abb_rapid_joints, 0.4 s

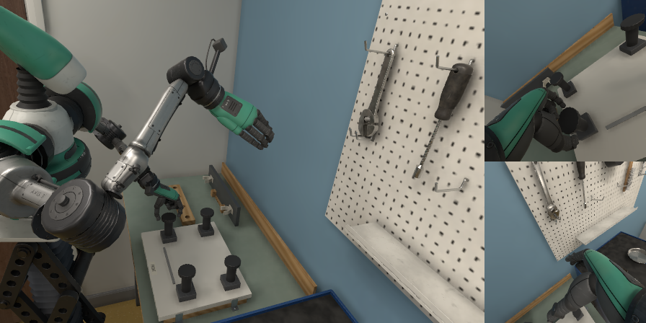R joints 95 46 -57 104 -114 85 -73, 535 -108 575, 34 66 -67, 82 -56 -13, 96, tips 15 -12 123, 21 106 124, 4 106 125, -13 107 122, -28 104 102. L joints 15 54 -55 135 5 -88 83, 329 162 106, 0 -1 -100, -96 -29 1, 41, tips 15 -9 124, 15 -85 125, 6 -44 74, -10 -41 66, -21 -40 59. Torso joints 449. Base. Camera 384 -870 852, 17 88 -44, 98 -13 11
T_ROB_R: MoveAbsJ [94.5,45.6,-56.9,104.0,-113.5,85.5,-73.1], vmax, fine, tool0;
T_ROB_R: g_MoveTo 96.0;
T_ROB_R: Set_thumb [14.9,-12.0,123.1];
T_ROB_R: Set_index [21.1,105.7,124.2];
T_ROB_R: Set_middle [3.9,106.3,125.3];
T_ROB_R: Set_ring [-12.5,106.7,121.6];
T_ROB_R: Set_little [-28.1,104.4,102.2];
T_ROB_L: MoveAbsJ [14.9,53.6,-55.3,135.3,4.6,-88.4,83.0], vmax, fine, tool0;
T_ROB_L: g_MoveTo 40.7;
T_ROB_L: Set_thumb [15.1,-8.8,124.1];
T_ROB_L: Set_index [14.8,-85.3,125.3];
T_ROB_L: Set_middle [6.3,-43.8,74.0];
T_ROB_L: Set_ring [-9.7,-40.5,65.9];
T_ROB_L: Set_little [-21.5,-39.5,59.1];
Set_torso [448.7];
Set_base [0.0,0.0,0.0];

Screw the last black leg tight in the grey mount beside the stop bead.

T_ROB_R: MoveAbsJ [94.7,45.4,-56.9,103.8,-113.5,85.6,-73.2], vmax, fine, tool0;
T_ROB_L: MoveAbsJ [15.5,44.7,-55.2,131.6,0.9,-103.4,93.3], vmax, fine, tool0;
T_ROB_L: g_MoveTo 31.0;
T_ROB_L: Set_thumb [15.1,-14.9,124.2];
T_ROB_L: Set_index [14.8,-76.9,125.3];
T_ROB_L: Set_middle [6.3,-44.0,73.8];
T_ROB_L: Set_ring [-9.7,-40.4,65.7];
T_ROB_L: Set_little [-21.3,-39.5,59.1];
Set_torso [447.4];
Set_base [0.0,0.1,0.0];
